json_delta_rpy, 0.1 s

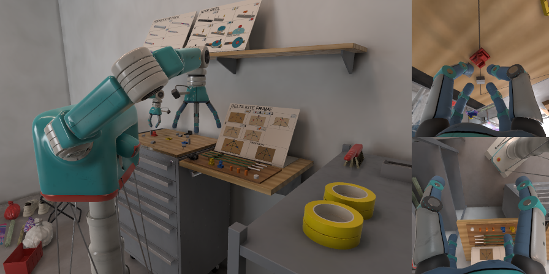R 394 -141 270, 0 0 -100, 0 100 0, 126, tips 0 -73 123, 72 0 123, 0 72 123, -72 0 123. L 89 761 93, -15 -7 -99, 78 -63 -7, 34, tips 0 23 123, 23 0 124, 0 -25 124, -23 0 123. Base. Camera 407 -978 431, 2 97 -24, 100 -2 0

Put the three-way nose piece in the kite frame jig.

{"left": {"position": {"x": -0.1, "y": -0.1, "z": 0.7}, "grip": 0.26}}
